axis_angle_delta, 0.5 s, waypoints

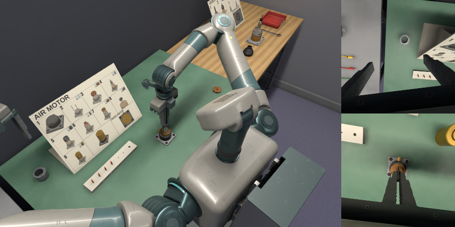R 409 -80 971, 1 0 -100, 17 -98 0, 7. L 569 454 1123, 0 0 -100, 40 -92 0, 128. Camera -106 389 1802, 48 -47 -74, -69 -72 1

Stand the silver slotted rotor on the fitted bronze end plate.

right position: 0.0 0.0 -0.5; gripper: 0.0
left position: 0.0 0.0 0.0
